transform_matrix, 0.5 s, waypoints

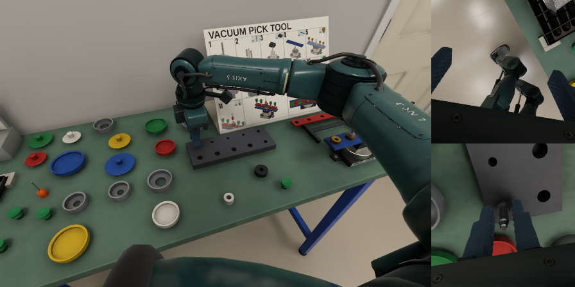R 528 -102 47, 0 0 -100, -100 -1 0, 21. L 252 479 217, 1 1 -100, 70 -71 0, 110. Base. Head -18 45. Camera 107 -25 455, 67 -22 -71, -31 -95 0
right matrix: 0.009 -1.000 -0.002 0.528 -1.000 -0.009 0.003 -0.102 -0.003 0.002 -1.000 0.047; gripper: 0.021
left matrix: 0.712 0.702 0.008 0.252 0.702 -0.712 0.006 0.479 0.010 0.002 -1.000 0.217; gripper: 0.110
base: 0.000 0.000 0.000
head: -0.315 0.787

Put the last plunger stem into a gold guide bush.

right matrix: 0.009 -1.000 -0.002 0.527 -1.000 -0.009 0.003 -0.102 -0.003 0.002 -1.000 0.054; gripper: 0.000
head: -0.313 0.787
